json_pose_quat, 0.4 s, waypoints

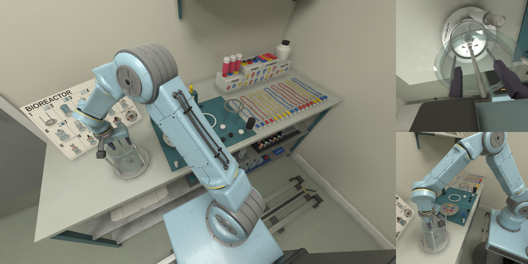R 495 302 158, 0 1 -100, -4 -100 -1, 54. Base. Camera 8 151 711, 56 -28 -78, -45 -90 0
{"arm": {"position": [0.495, 0.302, 0.158], "rotation": [0.003, -1.000, 0.021, 0.002], "gripper": 0.054}, "base": [0.000, 0.000, 0.000]}

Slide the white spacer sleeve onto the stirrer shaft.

{"arm": {"position": [0.495, 0.305, 0.158]}}
